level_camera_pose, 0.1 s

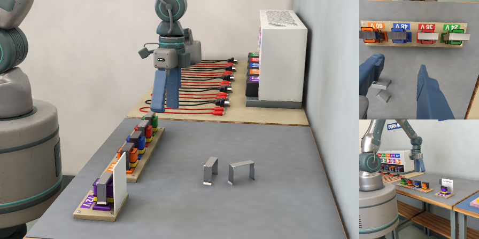R -19 348 1267, 0 100 0, 40 0 92, 74. Camera 481, 0 29 96, 100 0 0
R495587567500600500540500592074

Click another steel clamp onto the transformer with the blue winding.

R506587557501600499552500586074
